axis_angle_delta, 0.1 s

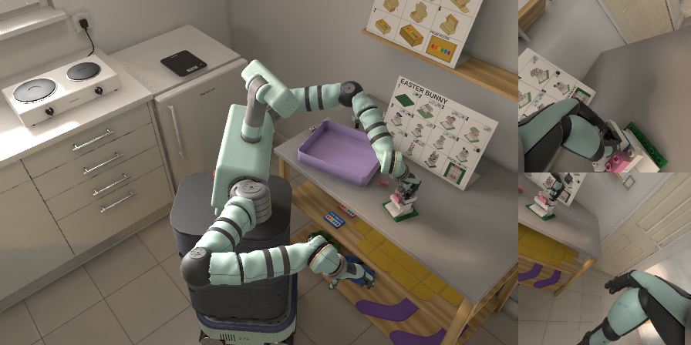R 378 -420 212, 0 0 -100, 99 17 0, 81, tips 13 -10 103, 18 89 104, 3 90 105. L 611 24 109, -4 -1 -100, -90 -43 4, 5, tips 13 -26 105, 13 -49 105, 5 -38 53. Base. Camera 245 -1100 1298, -10 71 -70, 99 9 -5

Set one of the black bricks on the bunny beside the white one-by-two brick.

right position: 0.0 0.0 0.0; thumb: 0.0 0.0 0.0; index: 0.0 0.0 0.0; middle: 0.0 0.0 0.0
left position: 0.0 0.1 -0.2; rotation: 0.12 0.12 0.99 0.5; gripper: 0.4; thumb: 0.0 0.0 0.0; index: 0.0 -0.1 0.1; middle: 0.0 0.1 0.1
base: 0.0 0.0 0.0
